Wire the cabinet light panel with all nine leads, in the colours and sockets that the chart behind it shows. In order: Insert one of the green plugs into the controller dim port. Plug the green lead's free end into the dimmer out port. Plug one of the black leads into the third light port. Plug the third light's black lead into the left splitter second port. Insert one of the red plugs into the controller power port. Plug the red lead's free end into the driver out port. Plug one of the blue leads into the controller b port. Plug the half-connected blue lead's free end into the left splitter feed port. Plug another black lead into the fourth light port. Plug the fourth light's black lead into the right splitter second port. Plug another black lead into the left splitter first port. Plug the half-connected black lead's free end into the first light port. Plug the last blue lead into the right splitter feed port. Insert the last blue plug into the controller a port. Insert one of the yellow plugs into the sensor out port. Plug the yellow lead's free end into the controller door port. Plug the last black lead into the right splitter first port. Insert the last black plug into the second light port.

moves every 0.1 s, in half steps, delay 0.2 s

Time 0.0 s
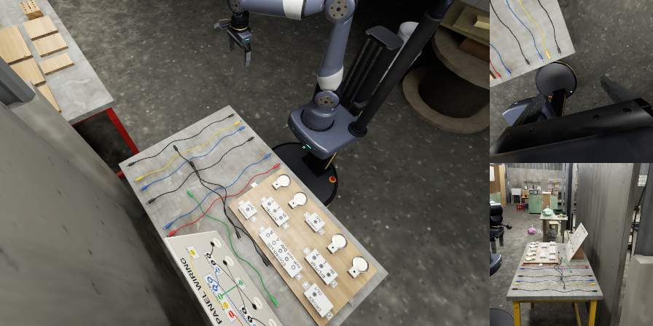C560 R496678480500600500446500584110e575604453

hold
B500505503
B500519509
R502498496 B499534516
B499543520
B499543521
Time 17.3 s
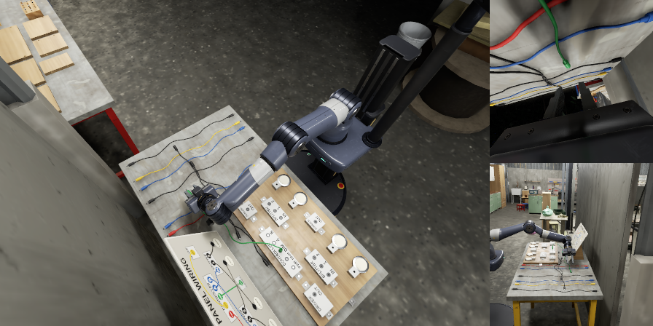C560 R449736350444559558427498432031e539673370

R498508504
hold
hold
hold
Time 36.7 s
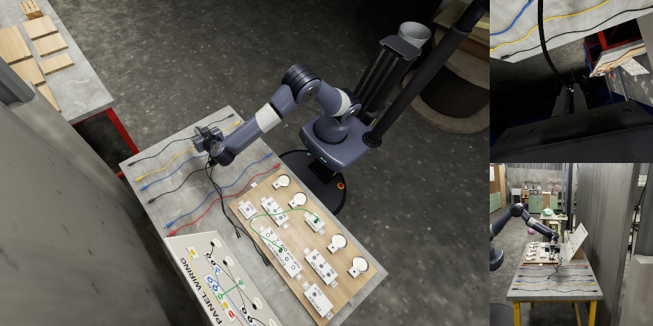C560 R452711405451544576416501445011e542637395

R414592514490496494500
R418590514490498494500
R434584510492498498500
R454574508495498498500
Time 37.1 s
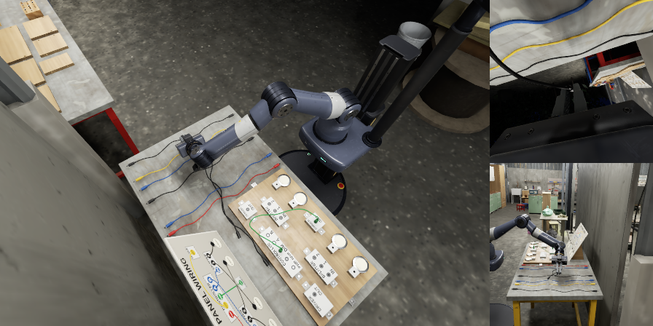C560 R436729408452551572417501444011e528657397

R476556502
R491542500
R499526498
R500512500500498500515
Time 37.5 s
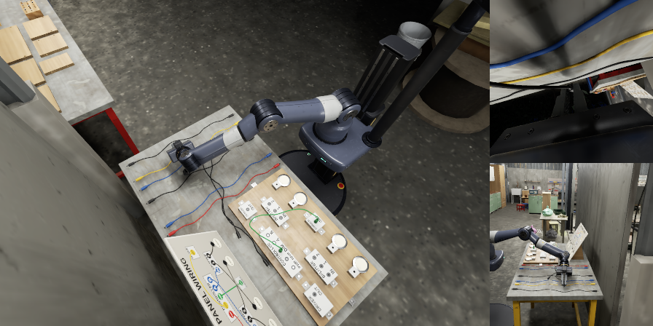C560 R422747411453556568418501443011e521677398

hold
hold
R503498501
R503494501
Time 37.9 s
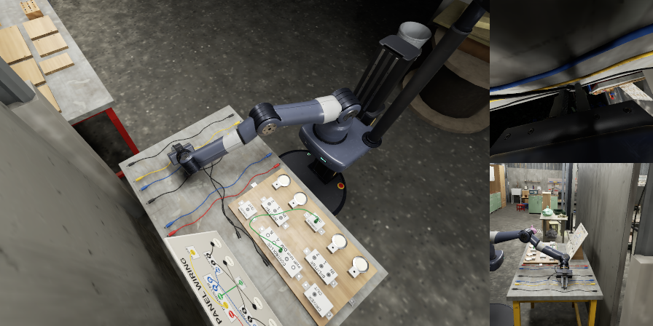C560 R422751410452556568418501442017e521680398

R503470501
R503448501
R503458501
R501484502
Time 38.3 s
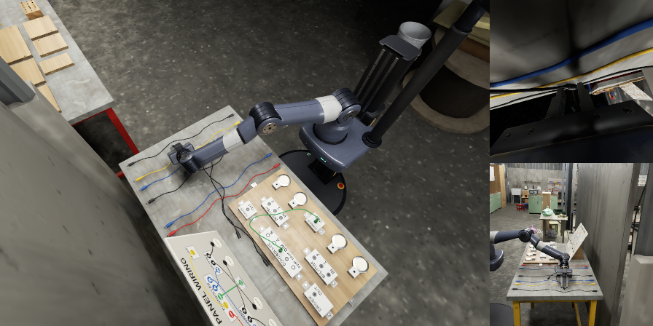C560 R422749410452556568418501442026e521678398

hold
hold
R506476499500500500505
R514454497500502500500
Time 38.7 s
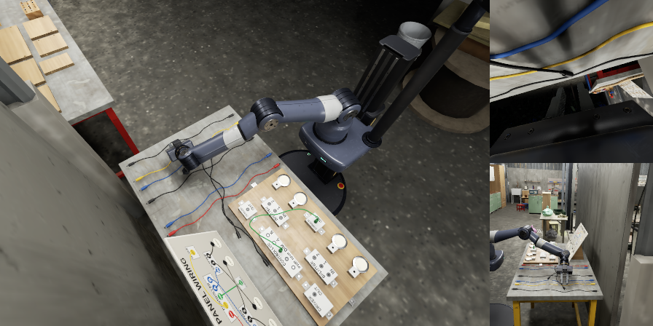C560 R422744410452556568418501442026e522674398

R544452484498510501500
R577468473498518501500
R599484464500526500500
R614498458500534500500
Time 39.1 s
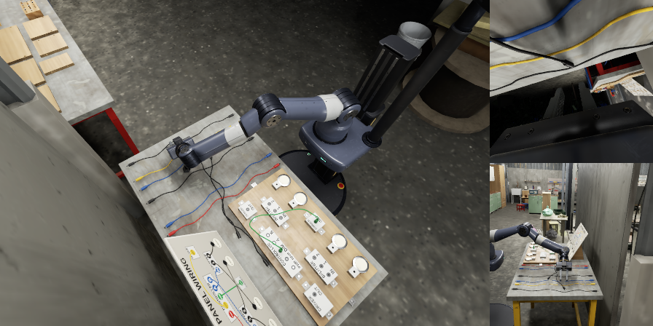C560 R426737409455556569417500445031e524667397

R619508458497536499500
R615512463497534499500
R602522472499528498500
R577532486500520500500
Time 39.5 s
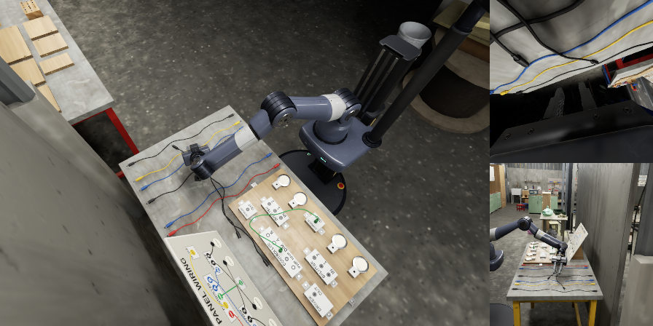C560 R449736400470557577407499464031e531659390

R544536500500512500500
R517532509
R503522510
R501510506
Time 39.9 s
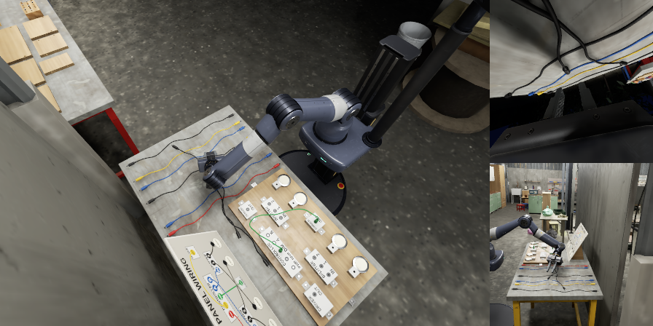C560 R465742396482557580402499479031e534657386

hold
hold
hold
R496512509500500500492
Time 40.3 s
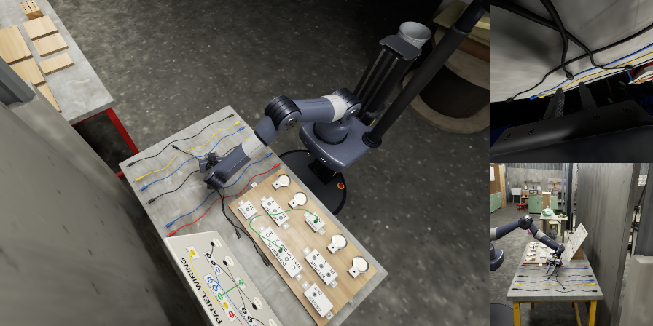C560 R466745398483557580402500479031e533659386

R493524516498498501500
R493528513
R498522505
R501516502
R501510502
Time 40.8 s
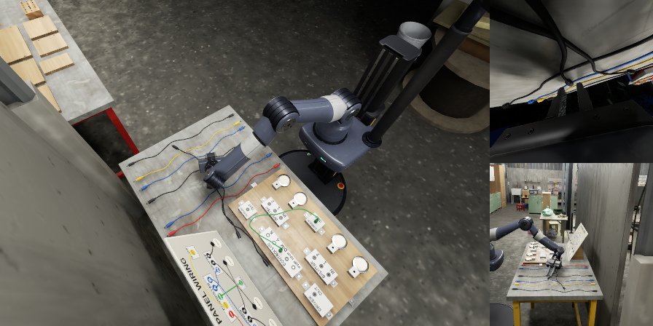C560 R464748400482557580402499478023e531661386

R501506502
hold
R501504502499500498500
R501504502499500498477
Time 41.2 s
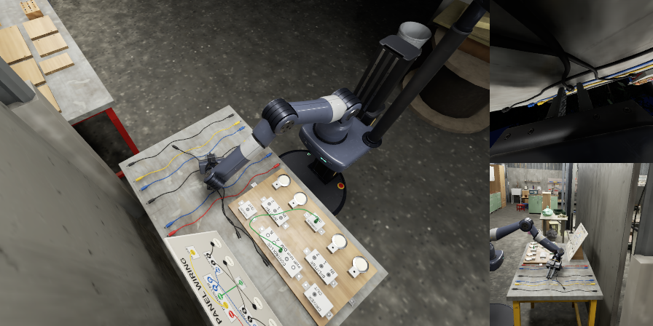C560 R464751400482557580402499478023e531663386

hold
hold
hold
hold
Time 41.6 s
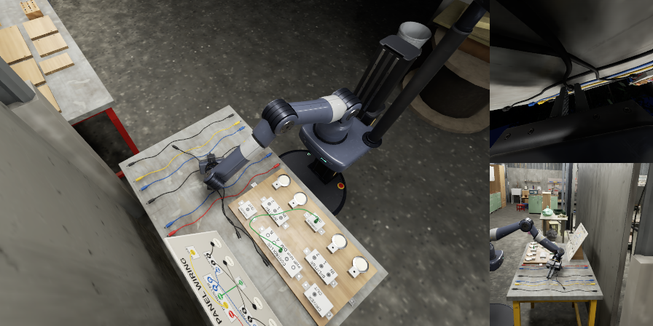C560 R465751400483557580402500479012e531663386

hold
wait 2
R501478497498488501500
R496450489500476500500
R479432471503466501500
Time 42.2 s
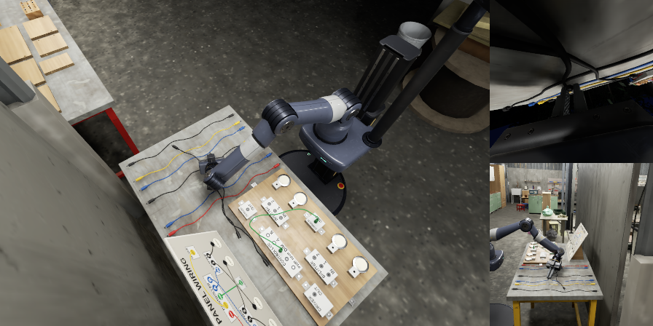C560 R465751400482557580403500478011e531663386

R456438451503458501500
R429458432502450503500
R412482421502446503500
R404498416503446501500
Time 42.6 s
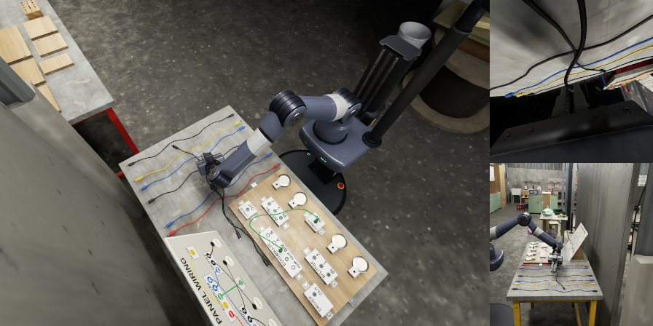C560 R457739391460556572413500451011e536653386

R404508419501448502500
R425532441499462503500
R445552464501476502500
R469556485501488502500
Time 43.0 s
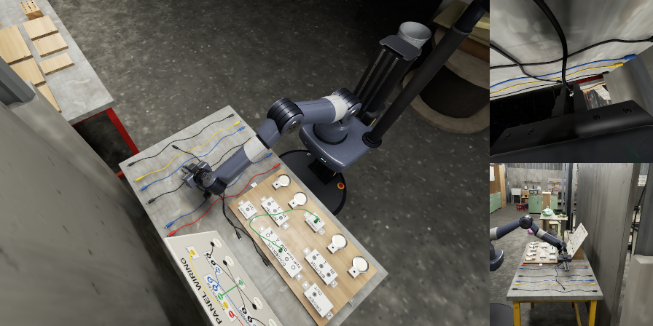C560 R439738376438555556434501425011e535659383

R488546500
R498528505
R499514503498500501517
R501506502
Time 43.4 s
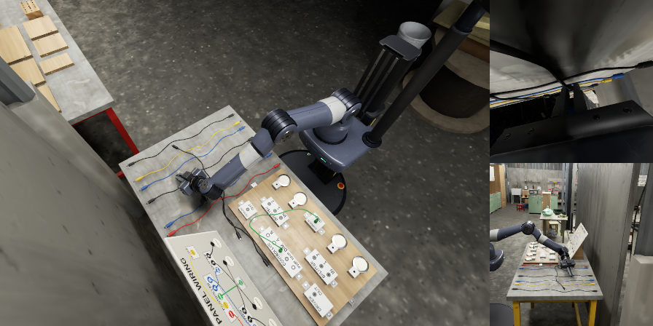C560 R432750371431554548443500418011e531670381

R503502501500500500500
hold
R501494502
R502468503
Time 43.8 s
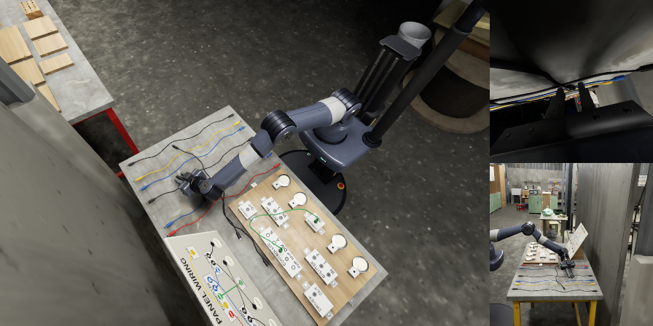C560 R432751371431554548443500418028e531671381

R502448503
R501460502
R501486502
hold
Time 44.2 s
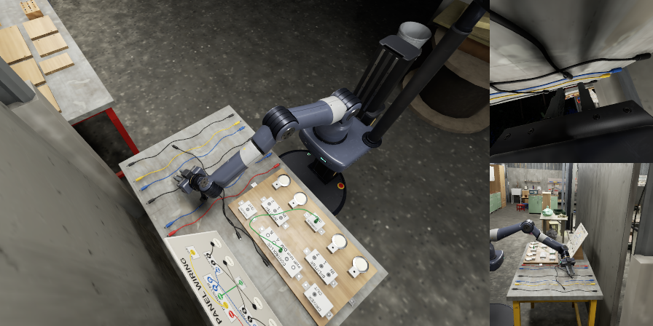C560 R432744371431554548443500418028e532667382

hold
R502478503500500500503
R501458511
R497454536500498500500
R492468567499496498500
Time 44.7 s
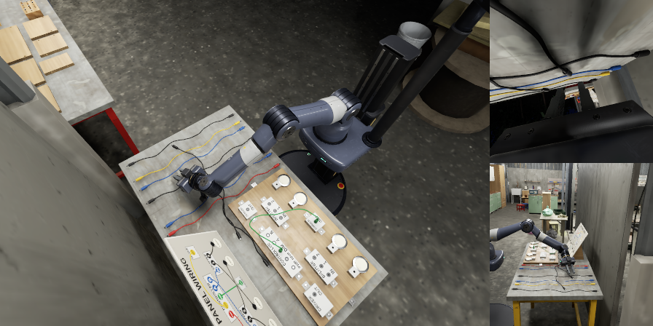C560 R432742371431554548443500418029e532665383

R488482596498494497500
R489498607498492497500
R486508609498492497500
R484514601496492498500
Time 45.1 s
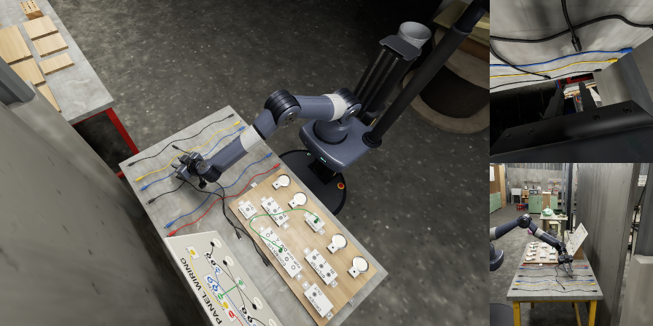C560 R430735381430555546445500417031e532654391

R483524583497494499500
R484530562
R487534537
R488526519500500500500
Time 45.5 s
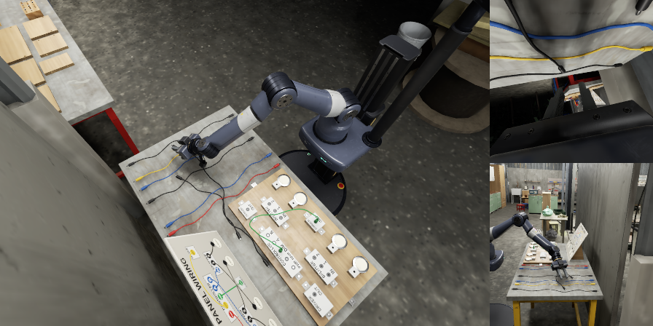C560 R426739406429557541450499413031e529650403

R494516506
R498506501
hold
hold
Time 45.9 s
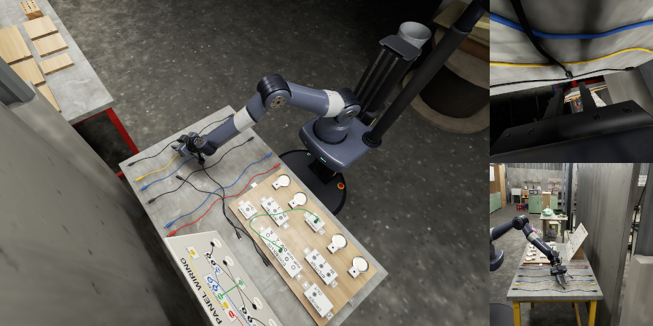C560 R423745411429557541450500413031e526654406

hold
hold
hold
R503496501
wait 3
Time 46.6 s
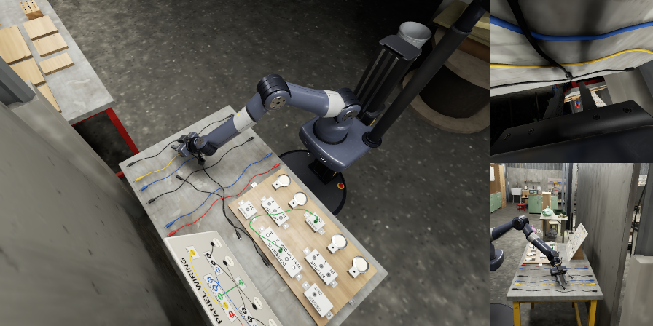C560 R423745411429557541450500413031e526655406

R495512503500498500492
R487524505
R489526504
R497520502
R503514501
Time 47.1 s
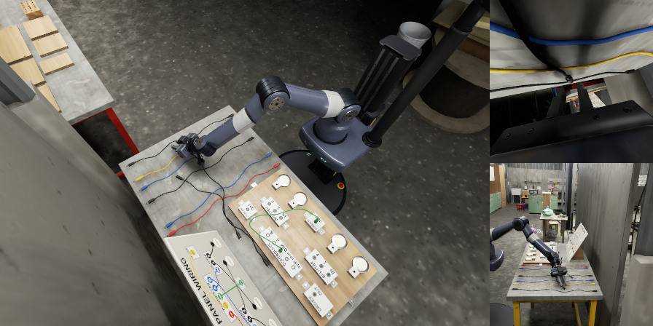C560 R422748411429557540451500413023e525657406

R503510501
hold
hold
R500500500500500500477
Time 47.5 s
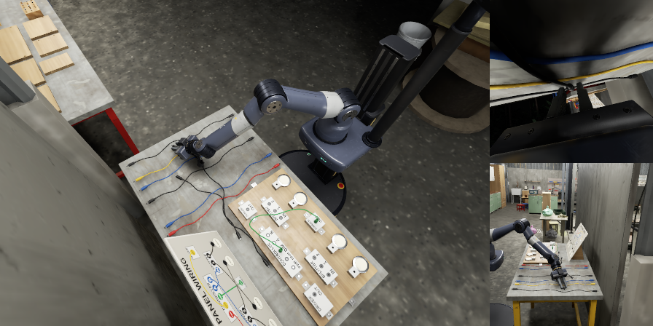C560 R421751411429557540451500413023e524660406

hold
hold
hold
hold
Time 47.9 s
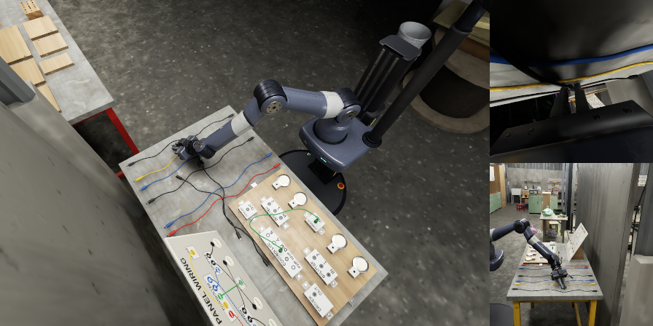C560 R421751411429557540451500413012e524660406

R503500501
hold
hold
R501478502501500502500
R499454503502500503500
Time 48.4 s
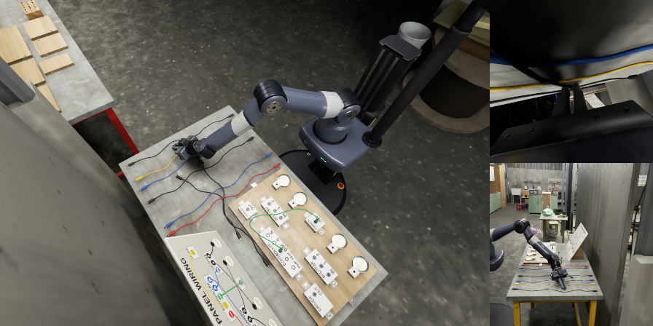C560 R421751411428557540451500413010e524660406

R491438512503498505500
R481436522504498507500
R469442531504500507500
R463448537504500507500
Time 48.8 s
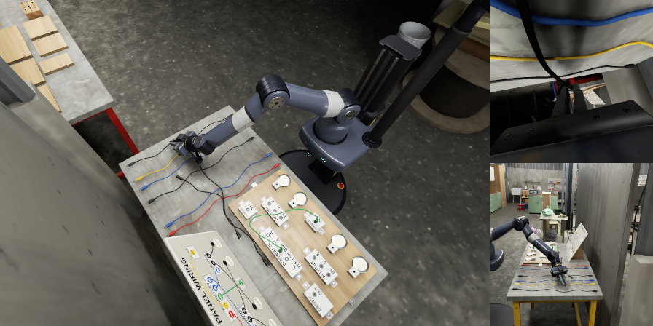C560 R420742413427554541452500412010e525656407

R459454541504500507500
R458458544502500508500
R457460542504500507500
R457458545505500509500
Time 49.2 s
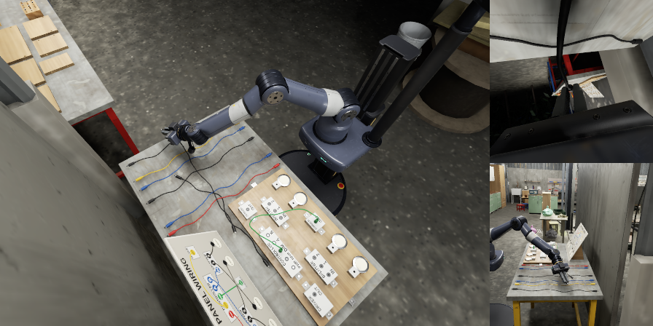C560 R411732421424550542452500412010e525654411

R459460541504500507500
R459460541504500507500
R468468532503498505500
R479478523501498506500
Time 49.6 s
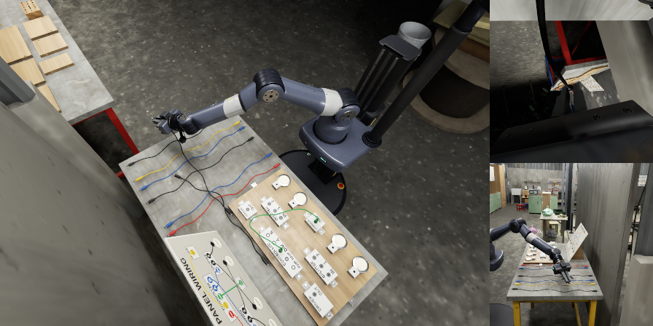C560 R401723430422544543452500412010e523657416

R489486513
hold
hold
hold
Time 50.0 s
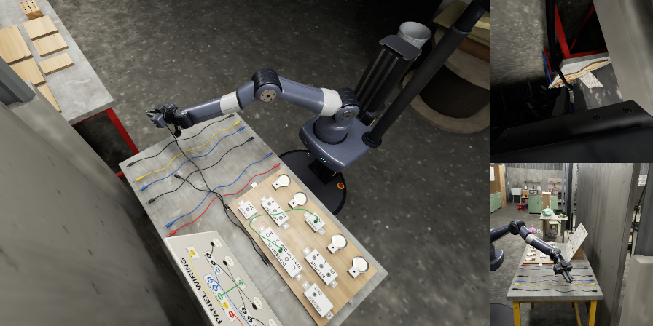C560 R397719434420542543452500412010e521660419

R493486520502496503500
R484472541504492507500
R481452556506490510500
R484434557506488510500
R497416548504490511500
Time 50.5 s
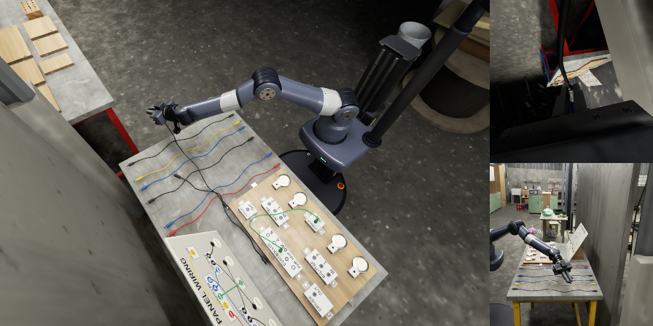C560 R395717438418539542455500411010e521660422

R511406531503494510500
R523400508505496509500
R529402495504500507500
R535402485501500506500
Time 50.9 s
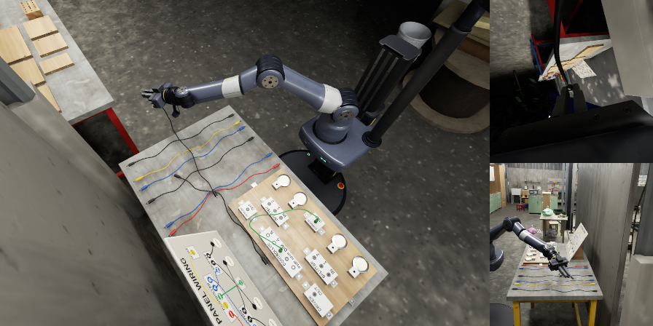C560 R394700448412531537461500408010e525651428

R538404481501500506500
R541410479503502505500
R545410474503502505500
R550412470503504505500
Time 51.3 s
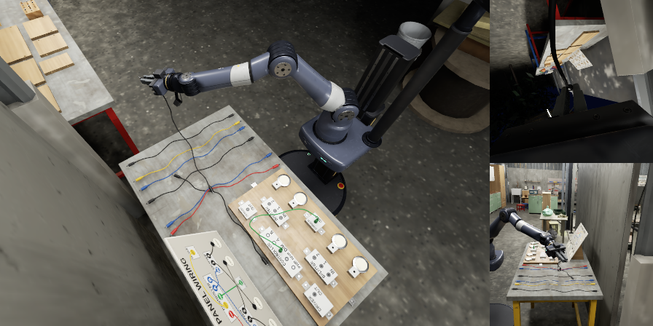C560 R400680446411526537462500408010e533637427

R553416468502506503500
R555424464500508500500
R561426461500510500500
R561428458500510500500
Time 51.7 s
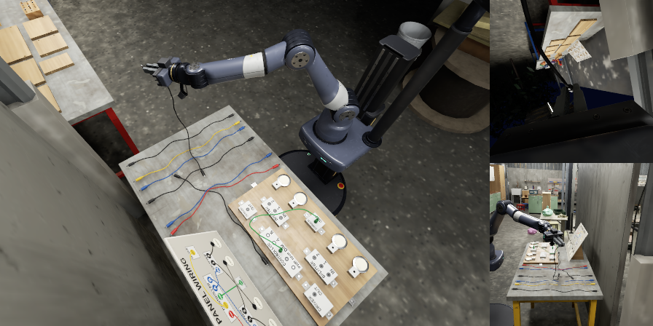C560 R410661439411522540459500409010e545626424

R563432457500510500500
R562432456500510500500
R564432455500512500500
R563432457498512501500
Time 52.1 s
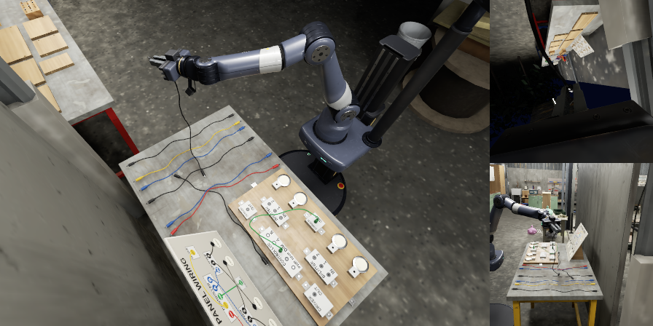C560 R423645430414522546453500412010e556617420

R563432457498510501500
R563432457500510500500
R563432457500512500500
R562432456500512500500
